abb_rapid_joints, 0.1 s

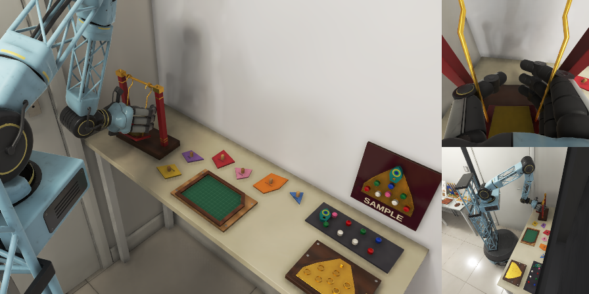R joints 5 62 19 130 32 -86 81, 701 -7 883, 85 -39 -37, -42 -91 0, 24, tips 0 -30 173, 30 18 174, 0 18 175, -30 18 175. Torso joints 585. Camera -355 -544 1635, 77 19 -61, 25 -97 1
MoveAbsJ [5.4,61.5,19.1,130.3,32.2,-85.9,80.6], vmax, fine, tool0;
g_MoveTo 24.2;
Set_thumb [0.0,-30.0,172.6];
Set_index [30.3,17.6,174.4];
Set_middle [0.0,17.5,175.3];
Set_ring [-30.3,17.9,175.4];
Set_torso [584.8];

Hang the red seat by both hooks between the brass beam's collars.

MoveAbsJ [4.8,62.4,18.8,130.3,32.1,-88.1,81.4], vmax, fine, tool0;
g_MoveTo 21.9;
Set_thumb [0.0,-28.8,171.6];
Set_index [30.3,16.2,173.3];
Set_middle [0.0,16.9,174.8];
Set_ring [-30.3,17.2,174.7];
